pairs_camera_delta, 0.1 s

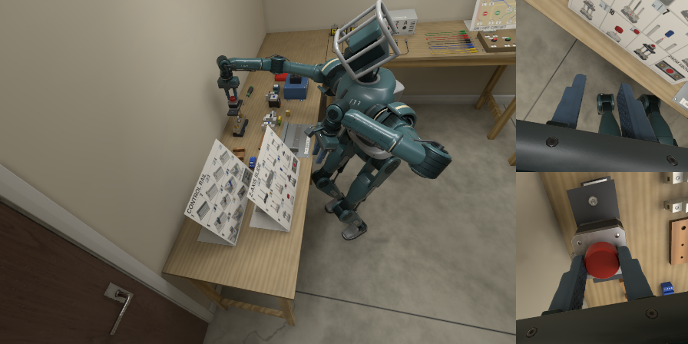R -148 -432 1493, 15 62 77, 97 7 -25, 35. L 226 -60 985, -15 66 73, -17 -75 64, 35. Base. Camera 1912, -16 -63 -76

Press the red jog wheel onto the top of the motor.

R: position x=+2 y=+7 z=+11 rotation rx=+0.0 ry=+0.7 rz=-0.5 grip=-34 | L: position x=-2 y=+0 z=+1 rotation rx=+0.0 ry=+0.1 rz=-0.1 | base forward=+0 left=+0 turn_left=+0.0
